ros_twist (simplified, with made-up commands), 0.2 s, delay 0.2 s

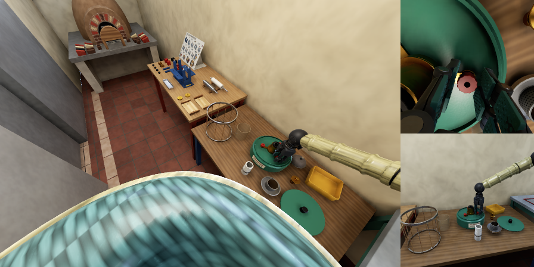R 761 -69 817, 0 0 -100, -88 -48 0, 33. Base. Camera 106 48 1623, 46 40 -79, 66 -75 0

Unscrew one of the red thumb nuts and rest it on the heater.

twist: {linear: {x: 0.000, y: -0.003, z: 0.001}, angular: {x: 0.01, y: -0.01, z: 1.44}}
gripper: {position: 0.016}
cmd_vel: {linear: {x: 0.000, y: 0.000}, angular: {z: 0.00}}
